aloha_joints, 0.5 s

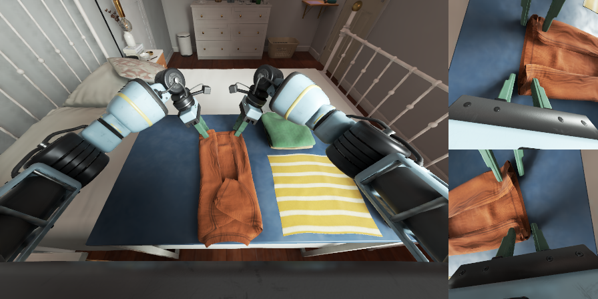R joints 106 10 -65 47 -91 89 -57, 638 -49 819, -16 42 -89, 99 6 -15, 33. L joints 101 16 -60 59 -95 89 -47, 629 74 819, -11 -43 -89, -99 -7 15, 34. Torso joints 337. Base. Head 0 52. Camera 212 0 1231, 62 0 -78, 0 -100 0
[1.770, 0.281, -1.041, 1.035, -1.659, 1.558, -0.816, 0.31, 1.849, 0.169, -1.127, 0.828, -1.587, 1.558, -1.003, 0.30, 0.337, 0.000, 0.000, 0.000, 0.000, 0.899]

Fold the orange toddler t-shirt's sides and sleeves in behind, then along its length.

[1.766, 0.278, -1.044, 1.032, -1.663, 1.549, -0.818, 0.31, 1.844, 0.167, -1.129, 0.828, -1.588, 1.553, -1.005, 0.30, 0.337, 0.000, 0.000, 0.000, 0.000, 0.899]
